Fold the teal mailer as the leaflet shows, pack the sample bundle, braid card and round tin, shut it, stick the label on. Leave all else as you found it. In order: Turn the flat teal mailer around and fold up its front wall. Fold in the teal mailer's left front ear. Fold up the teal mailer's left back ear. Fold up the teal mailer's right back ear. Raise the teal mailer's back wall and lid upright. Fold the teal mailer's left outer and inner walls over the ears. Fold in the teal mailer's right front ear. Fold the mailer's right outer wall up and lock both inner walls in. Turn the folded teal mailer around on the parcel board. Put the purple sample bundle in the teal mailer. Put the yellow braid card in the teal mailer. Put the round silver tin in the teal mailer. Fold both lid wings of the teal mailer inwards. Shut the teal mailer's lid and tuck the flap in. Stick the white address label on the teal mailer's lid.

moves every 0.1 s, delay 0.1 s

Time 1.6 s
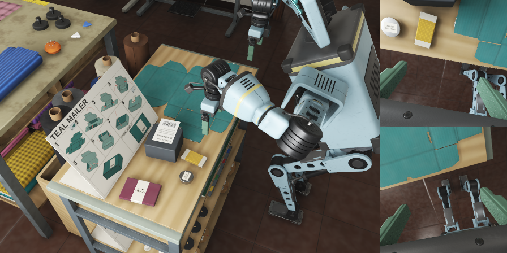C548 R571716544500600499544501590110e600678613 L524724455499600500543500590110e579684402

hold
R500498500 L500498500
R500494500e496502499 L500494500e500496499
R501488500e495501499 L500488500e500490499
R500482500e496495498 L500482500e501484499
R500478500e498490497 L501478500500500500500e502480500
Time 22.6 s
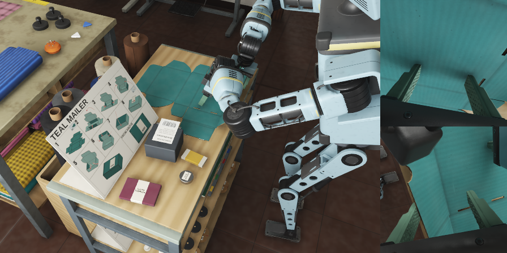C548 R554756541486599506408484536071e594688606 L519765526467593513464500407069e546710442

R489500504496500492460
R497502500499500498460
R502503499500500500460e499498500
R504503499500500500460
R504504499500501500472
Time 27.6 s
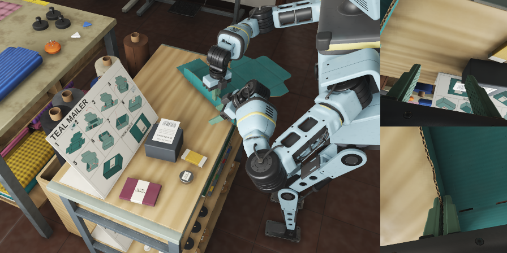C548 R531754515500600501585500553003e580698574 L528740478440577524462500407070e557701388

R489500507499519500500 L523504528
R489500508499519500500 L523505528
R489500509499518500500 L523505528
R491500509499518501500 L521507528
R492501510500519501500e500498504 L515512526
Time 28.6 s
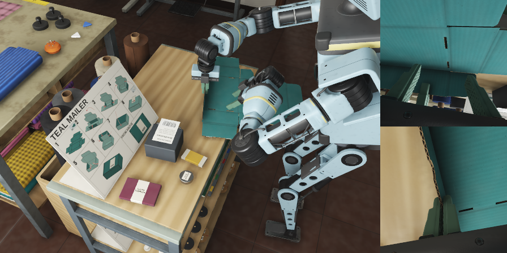C548 R520754526501600500599499484003e580698574 L546751507441577524462500408070e553720423

R498501510500515501500 L507520524
R499501507500510501500 L507519522
R499502504499505501500 L504516513
R500504501499502500500 L501513504
L500512500
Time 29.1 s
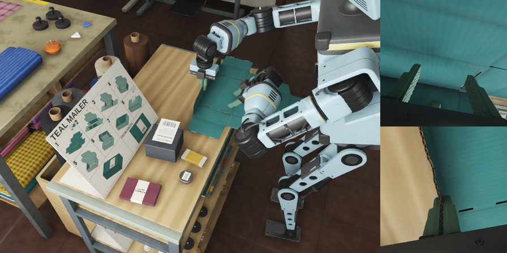C548 R519755531500600500592500462003e581699576 L549762519441577524462500408070e556725433

L500510499
L500506500
hold
hold
R499500500499501501540
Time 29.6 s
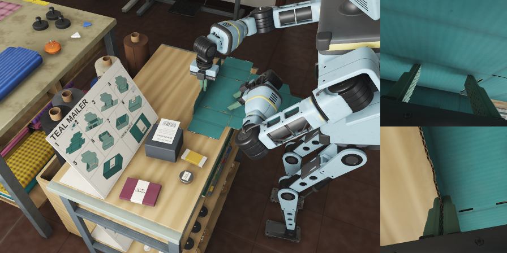C548 R519755531501600500592500461003e581699575 L549765519440576525462500408070e557726433

R499500500499501501540
R500500500500500501534
R500499500500500500500
hold
hold
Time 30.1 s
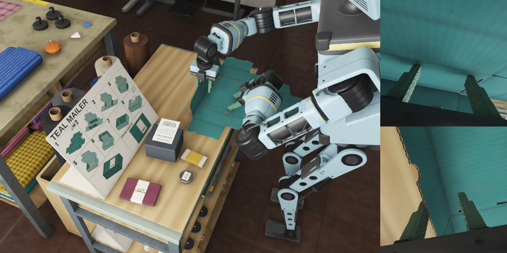C548 R519756531500600500592500461045e581700576 L549765519440576525462500408070e557726433

R506498498499499497500 L500508500
R517495492496498491500 L500512500
R524497491495498489500 L500514500
R526501495496498490500e505505508
R526507502498499493500e508507515
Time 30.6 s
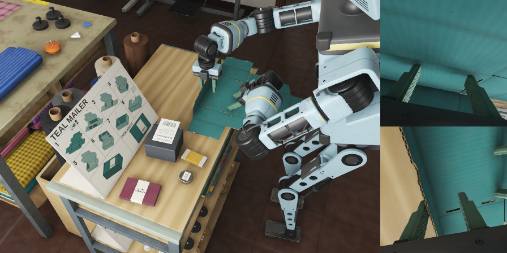C548 R526754528510599496592489463046e582700576 L549765519439575525462500408070e558726433

R525511509e512511519
R519510509e511510515
R509506506
R503504503500500498500
hold
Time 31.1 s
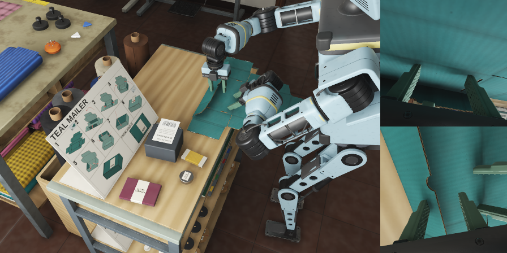C548 R535757530514599494592484464046e586704583 L549765519439575525462500408070e558726433

hold
hold
hold
hold
R502501514
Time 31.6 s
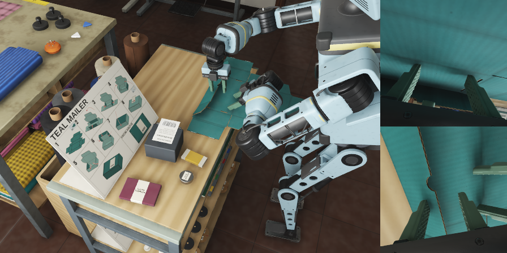C548 R535757530515599493592484464046e586704583 L549765519439575525462500408070e558726433

R502498526501500500500
R501497532
R500496531501501500508
R499497535501501501500
R497499541501500502497
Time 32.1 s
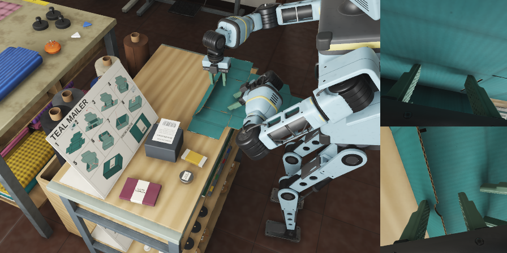C548 R536755541514599494592485464052e589703591 L549765519439575525462500408070e558726433

R494503545501500503500e513493524
R492506546502500504496
R493506543502500505500
R497507538502500505500
R503507534502500505500
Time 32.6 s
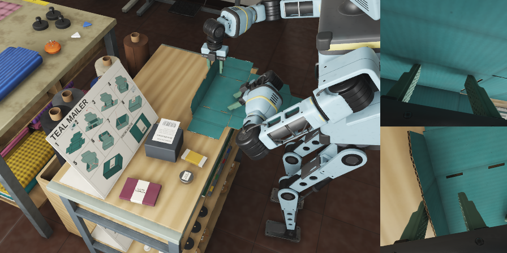C548 R534756564508600497593492463045e597701603 L549765519439575526462500408070e558726433

R508506531501500504500
R510506527501498503500
R512506522501495502500
R514504511501490502500e516497514
R517503501500485501500e513496512
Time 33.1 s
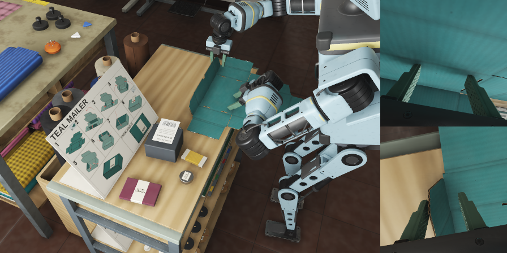C548 R539759580500600500594499467045e607702613 L549765519439575526462500408070e558726433

R519503496500482500500
R519504494500482499500
R517503492500482499500
R515502490500482499500
R513502489500482499500
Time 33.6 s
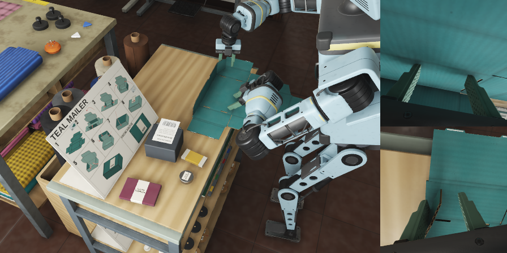C548 R548760578499600500600501498046e614700619 L549765519439575526462500408070e558726433

R510502489500482500500
R506502489500481500500
R502502489499481499500
R500504483499481499500
R497504480500480499500
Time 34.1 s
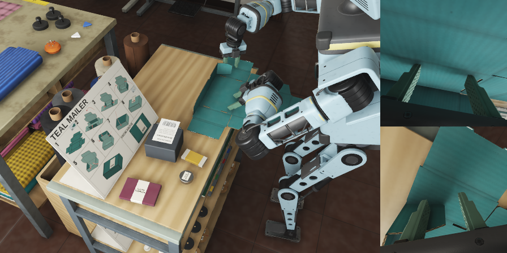C548 R553761574499600500595501531045e615700619 L549765519439575525461500408070e557726432

R491502486500481500500e486497492
R489502489500481500500
R487502490500481500500
R487502492500482500500
R486502494500482500500
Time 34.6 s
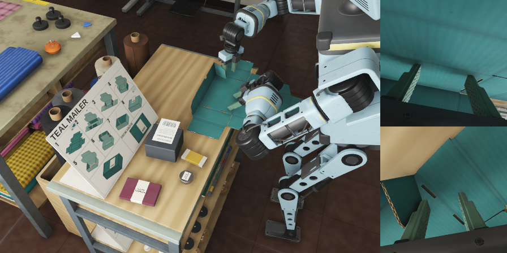C548 R549762565499600500577500563045e608700614 L549765519439575526461500408070e558726433

R485502495500482500500
R484502497500482500500
R483502498500482500500
R481502499500482500500
R483502499500484500500
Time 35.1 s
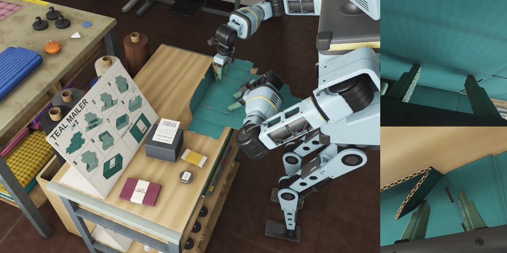C548 R541763563500600500551500586045e602699609 L549765519439575526461500408070e558726433

R503499497500490500500
R525495495e512497514
R537495496497500501500e522498521
R540496498494500502500e530500525
R543498503490500503500
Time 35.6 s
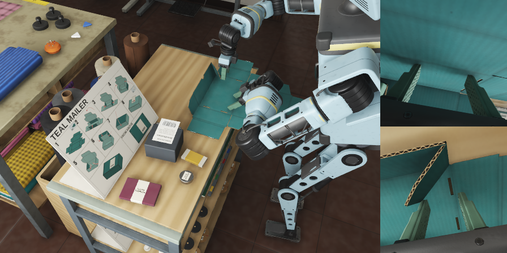C548 R548761560499600499537502593045e605698613 L549765519439575526461500408070e558726433

R547501508486501504500
R547501510484501506500
R548501509484500506500
R547501509484500506500
R544503508485500505500
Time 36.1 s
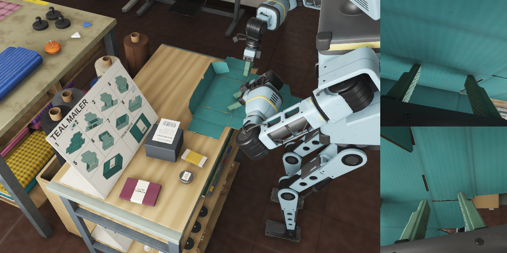C548 R573760564489596474535528589045e635697630 L549765519439575526461500408070e557726432

R527511505490500503500
R508520500
R498518495
R495509491
R494502490e488504498
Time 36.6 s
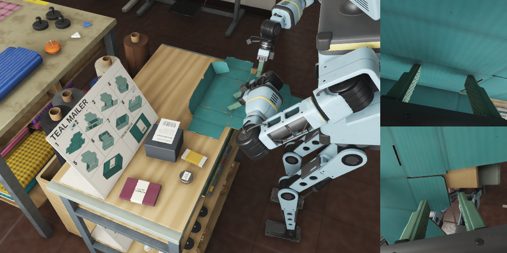C548 R586766565484590460533543584045e651694633 L549765519439575526461500408070e557726433

R494498490
R493490491
R492483491
R489480487
R486480483
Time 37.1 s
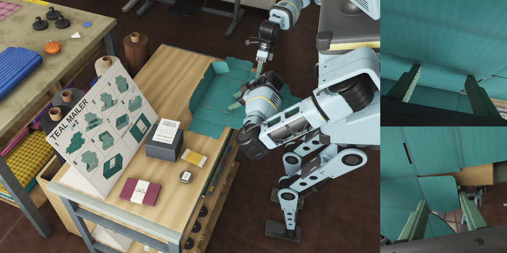C548 R584763561485591462535541584048e646695632 L549765519439575526461500408070e557726432

R484481480
R482484478
R481490476
R482499475
R484508475
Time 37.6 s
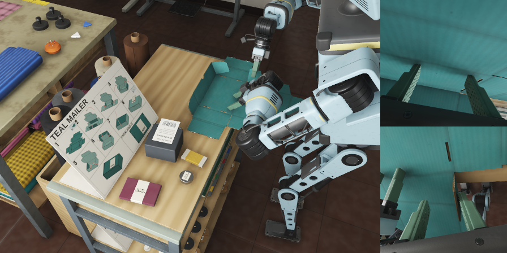C548 R575754550484591461534542584045e634698629 L549765519439575526462500408070e557726433

R485515479
R488521484
R490521491501500500500e488509490
R488510504507500498500
R483497516513500495500
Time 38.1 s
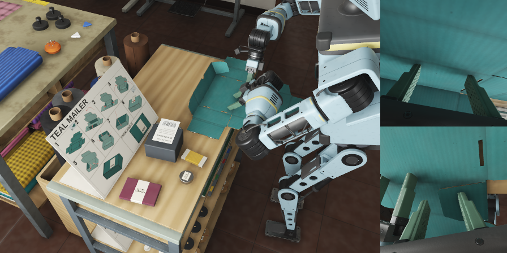C548 R569762539485591462534541585045e624706621 L549765519439575526462500408070e557726433

R482494520515500493500
R482497518515500494500
R481505514516500494500
R481512510515500494500
R485514506511500495500
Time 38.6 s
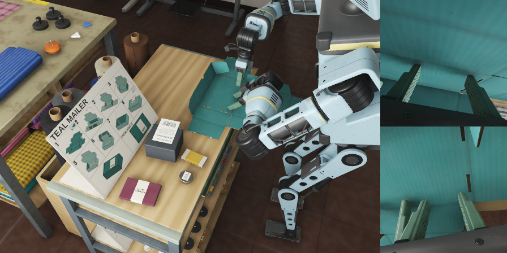C548 R560761548495599488537513592045e610702615 L549765519439575526462500408070e557726433

R490513504507500497500
R495514502
R498512501
R500508501
R500508501500500500500
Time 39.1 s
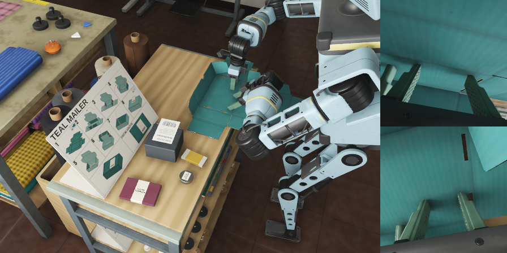C548 R555766549500600500537500593045e603703609 L549765519439575526462500408070e558726433

hold
hold
L502501497498499496496
L504491492498499494491
L502486481502500491500
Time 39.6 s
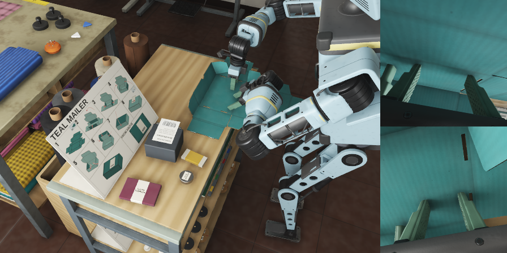C548 R555766549500600500537500593045e603703609 L550765519440576525462500408066e557726433

L500489470506501489494
L500496463509502488500
L500499459511502487495
L500500459511502486500
L500500460510502486495
